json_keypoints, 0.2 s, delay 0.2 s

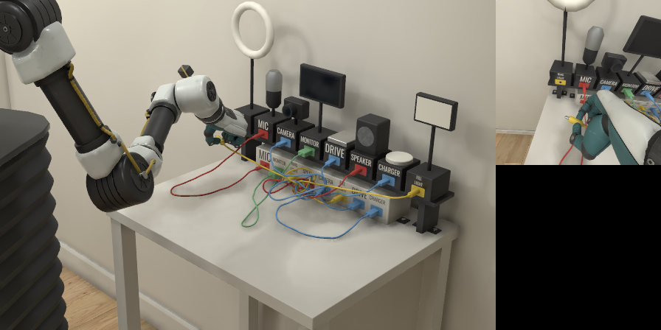R 496 -367 101, 30 30 -91, 70 -71 0, 0, tips 18 34 107, 19 54 109, 7 45 62, -10 43 56, -22 42 51. Base. Camera -1119 -923 809, 87 27 -41, 29 -96 1
{"arm": {"points": [459.7, -403.3, 209.3, 488.9, -360.3, 100.7, 503.0, -374.7, 100.7], "thumb": [18.4, 34.3, 106.8], "index": [18.7, 53.9, 108.8], "middle": [6.8, 45.0, 62.3], "ring": [-10.0, 42.7, 55.6], "little": [-21.8, 41.9, 50.8]}, "base": [0.0, 0.0, 0.000]}

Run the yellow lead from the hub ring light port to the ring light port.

{"arm": {"points": [463.4, -395.3, 209.6, 495.1, -354.8, 100.8, 508.2, -369.8, 100.8], "thumb": [19.3, 46.3, 99.8], "index": [21.7, 41.0, 99.8], "middle": [6.8, 44.8, 62.6], "ring": [-10.1, 42.8, 55.5], "little": [-22.1, 41.7, 50.1]}, "base": [0.0, -0.1, 0.000]}
